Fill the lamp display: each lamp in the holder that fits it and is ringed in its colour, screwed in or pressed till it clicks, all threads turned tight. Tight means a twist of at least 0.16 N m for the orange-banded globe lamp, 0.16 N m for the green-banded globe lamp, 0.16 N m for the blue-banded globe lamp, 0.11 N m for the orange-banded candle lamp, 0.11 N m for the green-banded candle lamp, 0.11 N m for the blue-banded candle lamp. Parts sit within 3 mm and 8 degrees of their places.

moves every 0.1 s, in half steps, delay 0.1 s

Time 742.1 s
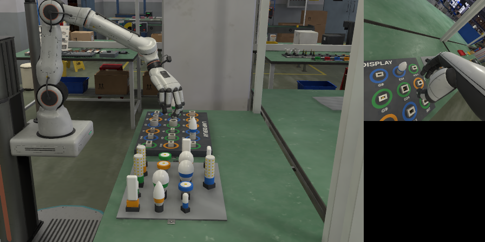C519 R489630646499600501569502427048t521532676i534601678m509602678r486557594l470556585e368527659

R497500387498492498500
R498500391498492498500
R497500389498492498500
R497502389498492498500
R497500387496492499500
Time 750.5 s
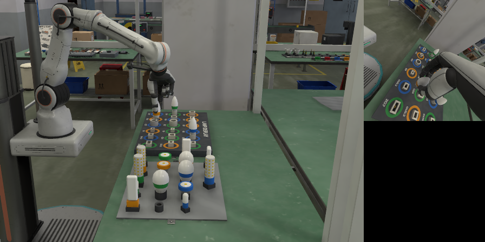C519 R473628658499600498500502600026t522542676i534590678m508590678r486561580l469559572e384530652

R488504594502464502500
R490504594502464502500
R492506594502462500500
R490504594502462500500
R490504592502464502500
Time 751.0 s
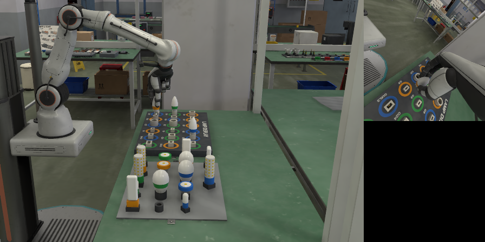C519 R471629684500600498465502594026t522542676i534590678m508590678r486561580l469559572e389532658

R490504592504464501500
R490508594502462500500
R490512592502464500500
R489520586502466500500
R492528576502470500500
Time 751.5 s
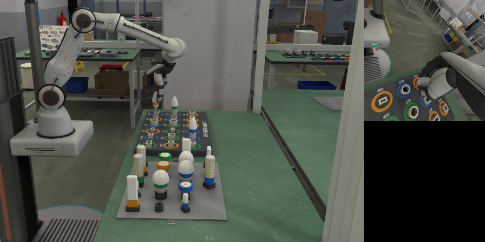C519 R468632712500600498432501573026t522542676i534590678m508590678r486561579l469559572e400537670

R494532549502480500500
R495532525502490500500
R497520506
hold
hold
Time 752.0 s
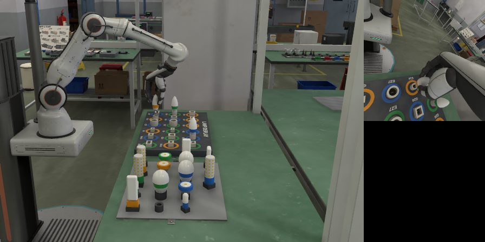C519 R467640722500600498423501564026t522542676i534590678m508590678r486561579l469559572e404541674

R499498496502500500500
hold
hold
hold
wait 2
R495498495
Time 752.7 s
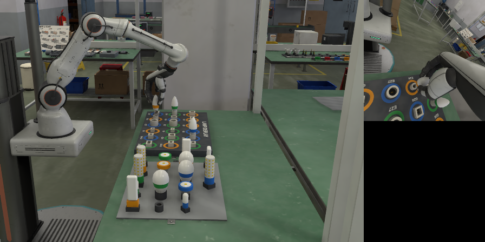C519 R468640722500600499423500564026t522542676i534590678m508590678r486561579l469559572e404541674

hold
hold
R500498498
hold
hold
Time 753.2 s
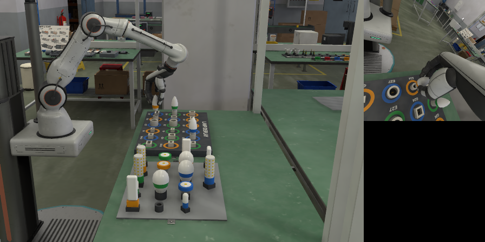C519 R467640722500600499423500564026t522542676i533590678m508590678r486561579l469559572e404540674

R497504496502500500500
R497508496
R498510498502500500500
R500508498
R498510498
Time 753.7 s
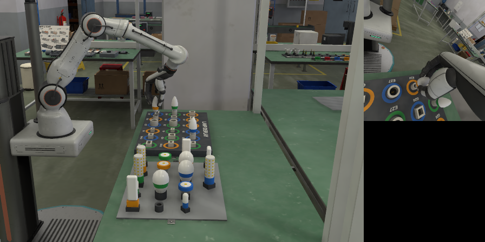C519 R467642721500600500423500564026t522542676i533590678m508590678r486561579l469559572e405541673

R498510498
R498508498
R498508498
R498508498
R498506498
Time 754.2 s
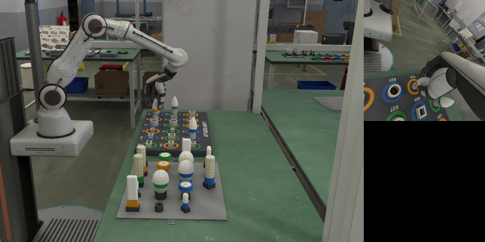C519 R467645721500600500423500564026t522542676i534590678m508590678r486561579l469559572e406541674

R497502496
hold
hold
R498500500500508500500
R498500500498518500500
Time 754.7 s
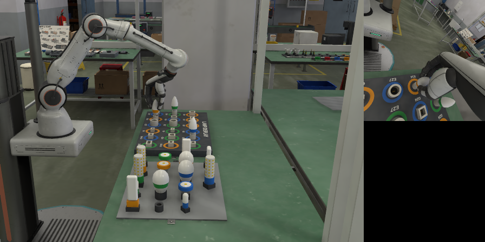C519 R467646721500600500424499565026t522542676i534589678m508590678r486561579l469559572e405541674

R498500500498530500500
R498500498500544500500t500513497
R498500498500570498500
R498500498500592498500
R498500498502604498500
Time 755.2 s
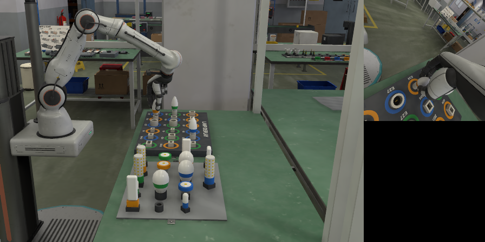C519 R467646722499600498459501591027t521542676i534589678m508590677r486561579l469559572e399537670

R498500498502604498500
R498500498501594496500
R498500498499584496500
R497500496499574496500
R497500496499562496500
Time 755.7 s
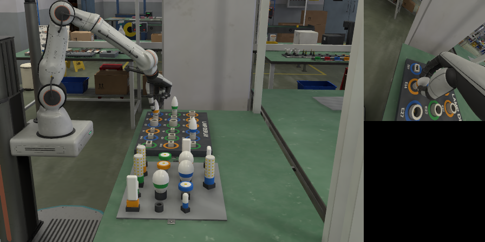C519 R467646722498600499544502590026t521542676i534589678m508590677r486561579l469559572e375528664

R497500496499552496500
R498500498500544498500
R500500498500536498500
R500500498498530498500
R500500498498528498500
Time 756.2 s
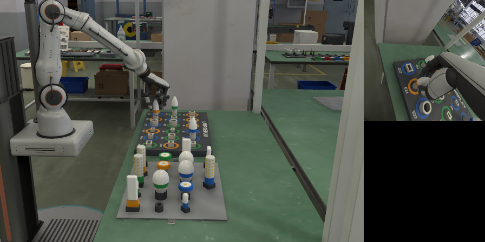C519 R467646722499600500578501563026t521542676i534590678m508591678r486561579l469559572e365527661

R498500498500526498500
R497500496500524500500
R499500496500524500500
R500500498498526500500
R498500498498528500500
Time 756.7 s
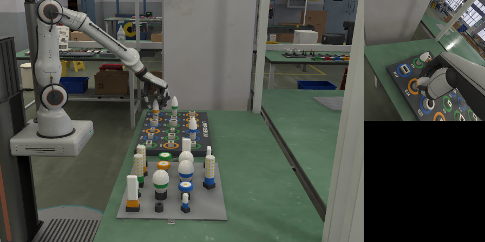C519 R467646722500600500591500542026t521542676i534590678m508591678r486561579l469559572e362527661

R497500496500530500500
R499500496500534500500
R499500496498538500500
R499500496498550500500
R500500498500562500500
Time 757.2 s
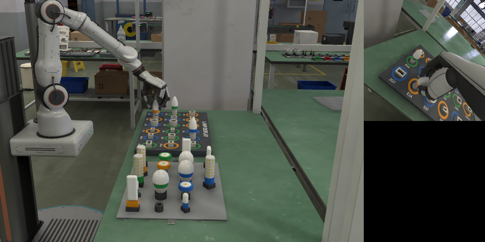C519 R467646722500600500599500511026t522542676i534590678m508591678r486561579l469559572e363527661

R500500498500572500500
R500500498498586500500
R500500498498596500500
R500500498498600502500
R500500498498604502500
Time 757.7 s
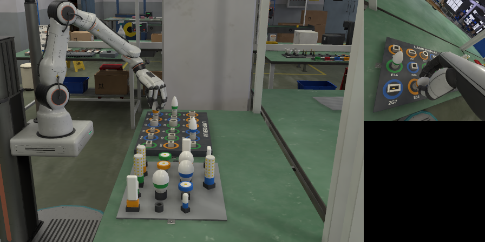C519 R468646722501600500579499438027t522542676i534590678m508590678r486561579l469559572e373529673

R500500498498604502500
R500500498498604502500
R499500496501604504500
R497500496501596504500
R498500498500584502500
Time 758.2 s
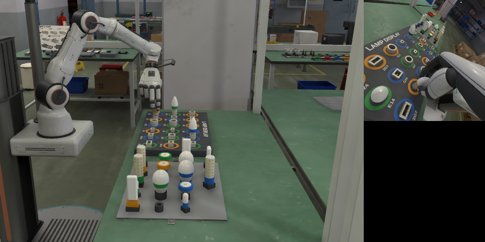C519 R468646722501600499494499400027t521541677i534589678m508590678r486561579l469559572e392539690

R498500498502560502500t501514497i499495499
R498500498502530502500
hold
R498500498
hold
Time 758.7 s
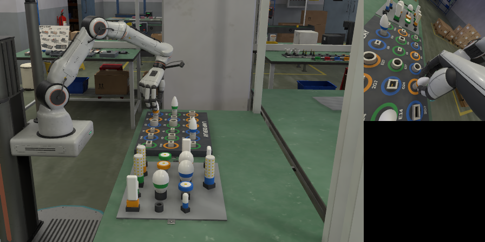C519 R468646722501600499458499409027t522542677i534589678m508590678r486561579l469559572e401546693

Rt501508498i499497499m500496498
R498500498502496502500t500501500i500499500m500499500
R498500498502492502500t500499500i500501500m500501500
R498500498500492500500t500499500i500502500m500502500
R498500498500490500500t500498500i500502500m500502500
R498500498500486500500t500498500i500503500m500503500
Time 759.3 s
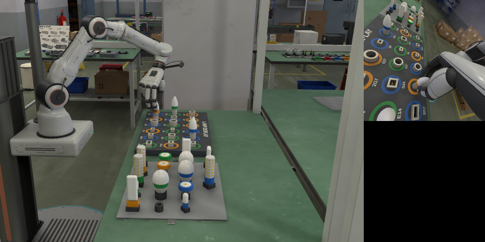C519 R468646722500600499462499407031t522539677i534591678m508592678r486561579l469559572e401545693

R498498498500478500500t499496500i500505500m500504500r500498503l501498503
R498498498500464500500m500504500r500496505l500498505
R498496498500444500500t500499500r500498508l501496506
R498496498500422500500r500499505l501498507
R498496498502406500500r500500503l501500505
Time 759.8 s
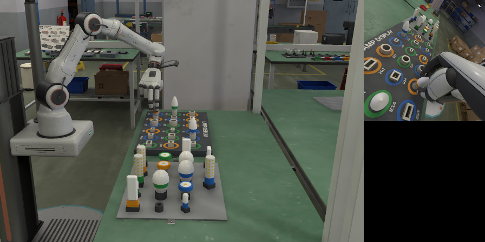C519 R468646722499600499506499400039t521536677i534596678m508597678r486558587l469555579e392539690

R498496498502398498500m501500500r500500503l500501504
R498496498500396498500r500500503l501500503
R498496498500398498500r500500503
R498496498502398498500r500500503
R496496499502400498500l500500501
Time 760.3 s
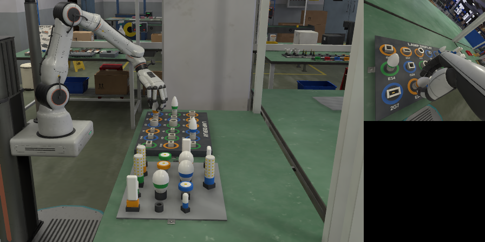C519 R468646722499600498580500440039t522536677i534596678m509597678r486558591l470555584e377530677

R496498499502408498500r500500502
R497498496502422500500
R499496496504432499500
R500496498504444499500
R499496496504456497500
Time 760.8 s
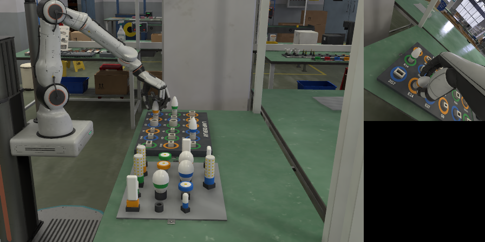C519 R467647722499600498599501513039t522536677i534597678m509597678r486558594l470556585e365527663

R501496496502464498500
R501496496502468500500
R502496498502474500500
R502498498502476500500
R502498498502476500500
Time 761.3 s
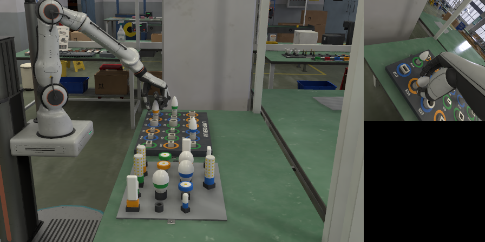C519 R467646722500600498590501543039t522536677i534597678m509597678r486558594l470556585e363527661

R500498498502476500500
R500498498502476500500
R500500498500474500500
R500498498500470502500
R498498498500466502500
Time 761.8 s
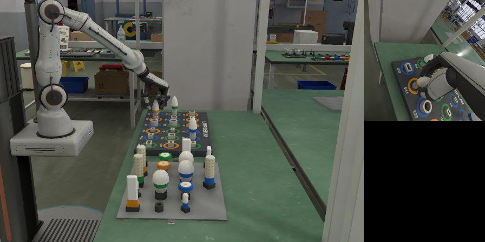C519 R467647722500600498577501563039t522536677i534597678m509597678r486558594l470556585e364527661

R500498498502460500500
R500498498502452500500
R500500498502444500500
R500500498500436502500
R500500498500424502500
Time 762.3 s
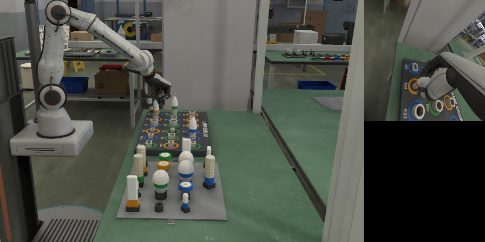C519 R467646722501600499543501590039t522536677i534597678m509597678r486558594l470556585e372527663

R500500498500412502500
R500500498500404502500
R499500496500398502500
R499502496499400504500
R499502496497414504500
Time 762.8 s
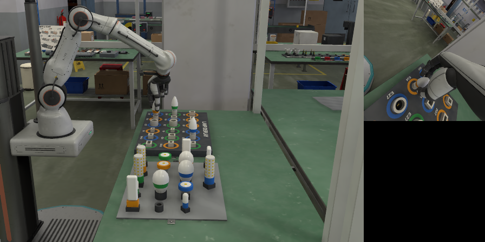C519 R467646722502600501459500591039t522536677i534597678m509597678r486558594l470556585e393534668

R500502498497432504500
R499500496498462502500
hold
R497500496496498503500
R498500498
